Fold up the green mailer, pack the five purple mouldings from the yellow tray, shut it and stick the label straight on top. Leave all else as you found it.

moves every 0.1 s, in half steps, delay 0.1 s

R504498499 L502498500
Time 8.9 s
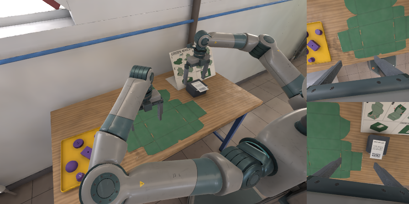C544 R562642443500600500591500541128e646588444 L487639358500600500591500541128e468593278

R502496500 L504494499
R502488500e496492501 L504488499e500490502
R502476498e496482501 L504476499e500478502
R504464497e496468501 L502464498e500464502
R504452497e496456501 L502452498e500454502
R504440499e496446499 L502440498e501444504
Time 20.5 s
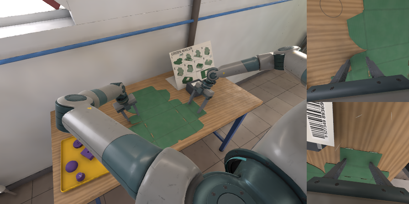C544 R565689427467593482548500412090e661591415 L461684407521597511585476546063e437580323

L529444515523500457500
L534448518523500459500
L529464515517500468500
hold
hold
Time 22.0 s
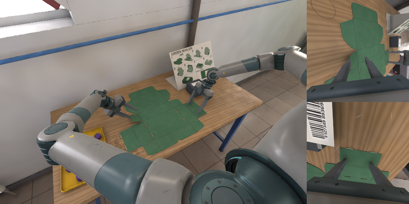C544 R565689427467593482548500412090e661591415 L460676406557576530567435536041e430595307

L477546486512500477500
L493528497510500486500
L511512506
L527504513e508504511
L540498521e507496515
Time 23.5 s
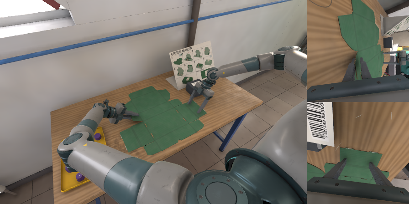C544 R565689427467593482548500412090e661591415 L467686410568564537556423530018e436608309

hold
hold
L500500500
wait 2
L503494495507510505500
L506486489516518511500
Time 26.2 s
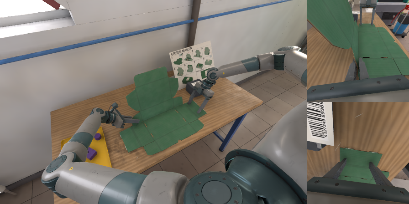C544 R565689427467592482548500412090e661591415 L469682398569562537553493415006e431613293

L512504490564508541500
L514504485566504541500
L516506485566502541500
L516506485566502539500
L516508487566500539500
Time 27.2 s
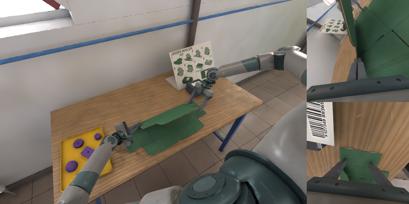C544 R565689427467593482548500412090e661591415 L472685393546544577533572440003e432627261

L501490516439500468500
L499488518430500464500
L498490521428500462500
L498492521426500461500
L496494523426500461500e521472626
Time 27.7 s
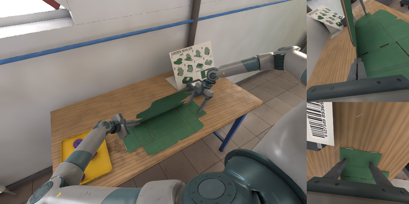C544 R565689427467593482548500412090e661591415 L470684395557560556544535417003e428616275

L498494521430494462500e525474624
L503494514448472473500
L509494502469448485500
L515496493485432497500
L516498489492430501500
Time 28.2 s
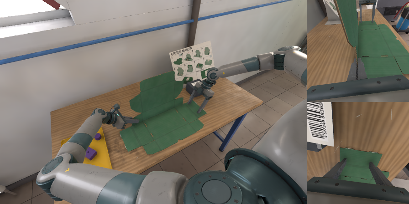C544 R565689427467593482547500412090e661590415 L470683397563565543560494420003e429611290

L516496489494438503500e464436462
L515494493496452501500e472430491
L513494495496464501500e481440506
L513496495496472501500e491468504
L513496495498474500500
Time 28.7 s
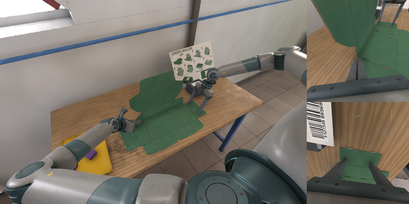C544 R565689427466592482547500412090e661591415 L472683396541567561586494449003e422600282

L515498495498474500500
L517500495498468500500
L518500497498462500500
L518500497498456500500
L520500498498450500500
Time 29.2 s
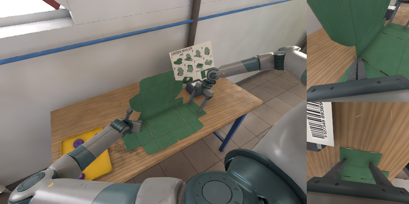C544 R565689427467593482547500412090e661591415 L474682395525569568595495470003e423606277

L522500500496440503500
L523500502496430503500
L525500504496422503500
L523500506496420503500
L522500510497418505500e605596593
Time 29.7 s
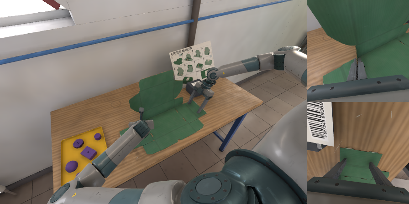C544 R565689427467593482547500412090e661591415 L477682395490570570599498516003e434627277

L523500512497418505500e613584605
L521498514497416505500e623572616
L519500515497416505500e629562617
L517500515497416505500e634546618
L513500516497420505500
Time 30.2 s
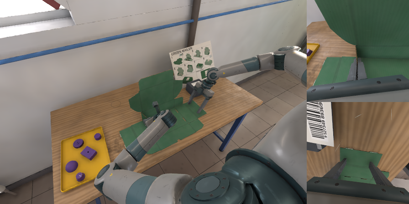C544 R565689427466592482547500412090e661591415 L482682397451571551574503567003e457644297

L511500514497430505500
L506500511496442503500
L506498513498452502500e610528547
R505530493502498498500 L505498513499452504500e658552528
L501500514499440504500e704550536
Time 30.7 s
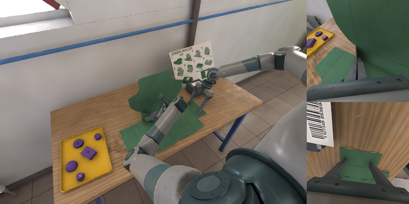C544 R565689427466592482547500412090e661591415 L484682400432570522538507592003e479649316

L502504512497438505500e695524545
L503506504498454502500e635504536
L501506496500484500500
L498504488501524494500
L495500483500554490500
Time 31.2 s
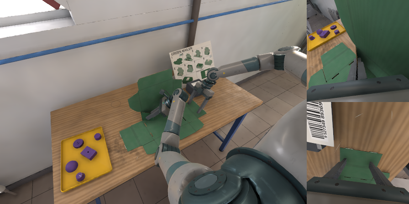C544 R565689427466592482547500412090e661591415 L484682402427568501509509599003e510654323

L492498479500574488500
L490496479500580488500e397538391
L486496480500582488500e386524391
L485496483500582490500e378510392
L483498485502582489500e375498393
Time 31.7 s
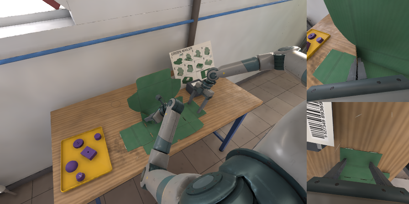C544 R565689427466592482547500412090e661591415 L482682399443575534556506582003e495662304

L484496489497576486500
L485494495488562480500
L484492503475546474500
L485492509466536472500
L486492511464530468500
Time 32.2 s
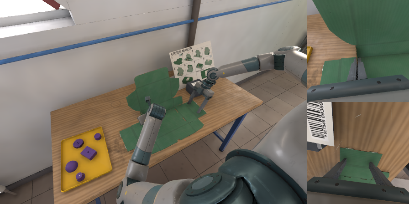C544 R565689427466592482547500412090e661591415 L479681397473584547587500549003e474659291

L486494513463530466500
L488496510468526469500
L493498507480518477500
L497500505490508490528
hold
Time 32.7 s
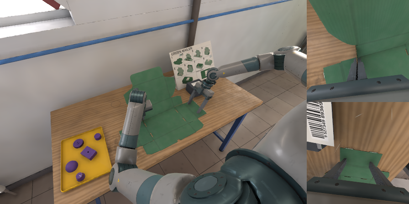C544 R565689427466592482547500412090e661591415 L476680399499595530593490534003e466649302

hold
hold
hold
hold
hold
hold
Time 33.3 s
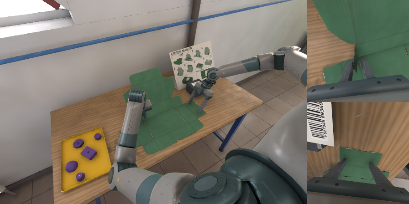C544 R565689427466592482547500412090e661591415 L476680399499596529593490534031e466649302

L502500500
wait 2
R505502495 L503454485
R499478496500500500466 L507410470500504500534e450460507
R477456488 L527394458498518502500e426436508
R449440477500500502500 L553412447495536507500e416420509
R414444463501498504500 L589452443490558512500e426416516
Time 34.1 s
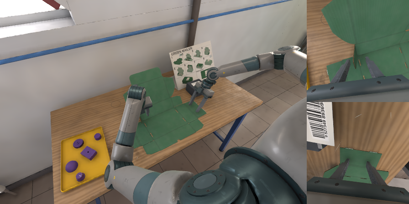C544 R565687427467592482547499412056e661590415 L478670397499595530594491532065e460645303

R392466453 L611490443486574515500e436414526
R377484449498500502500 L626516444484586515500e448412540
R371492449498500502500 L630528444483590515500e471426552
R370494447499500504500 L632530443483592515500e497446562
R374498446499500504500 L632528443483592515500e515450572
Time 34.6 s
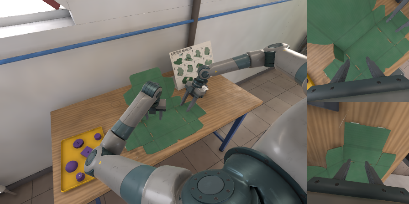C544 R545680419465592481547500412056e647588419 L498666387501597522599502486065e448629308

R389518451499500504500 L632528445485592517500e533460579
R409542460 L632528445485592517500e550468584
R442552474 L629532448485592517500e555462589
R469548485 L617540452484586515500e562468584
R489542494500500502500 L591570463488566512500
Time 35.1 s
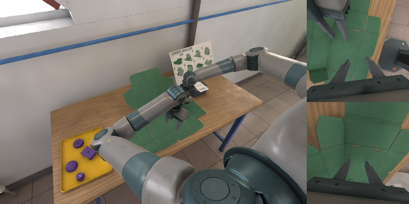C544 R524685410464591480547500412056e628594420 L524672377500599511572508431065e455621324

R499538496 L560596473491540508500
R501528496 L532586484
hold
hold
R501526496
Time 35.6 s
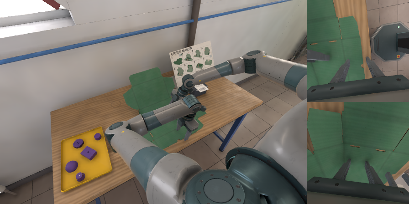C544 R522689410462590480547500412056e626596419 L537686372496600506548507412065e463623330

hold
L498500500
hold
hold
hold
L496498501
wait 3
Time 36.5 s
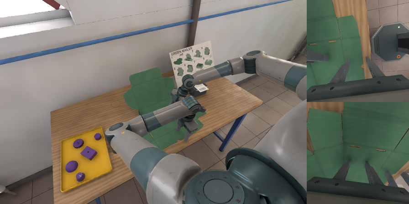C544 R522689410462590480547500412056e626597419 L536687372497600506548507412065e463623329

R503530495 L492508501500502500500
R505532495 L489516504500504500500
L487520505
L491518506
L493512507
L494506509
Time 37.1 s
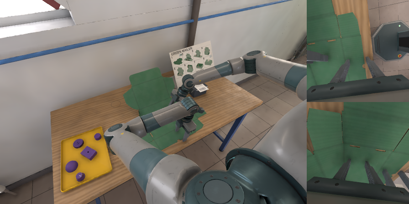C544 R522689410462590480547500412056e627597419 L535689372497600506546507412065e462624329

L492504514
L489504520502500500500
L489504518
L491502516
L492496510
